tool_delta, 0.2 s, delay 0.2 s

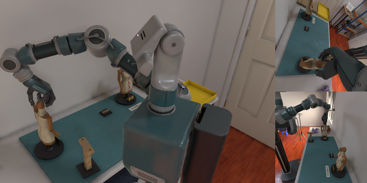R -379 603 825, -19 98 -7, 93 20 32, 40, tips 15 19 125, 24 75 126, 7 75 126, -10 41 61, -22 40 55. Base. Camera 891, 3 54 84, 100 -5 0

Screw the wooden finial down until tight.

R501499500500498489501t500499500i500500500m500500500r500500503l500500503 B500500500
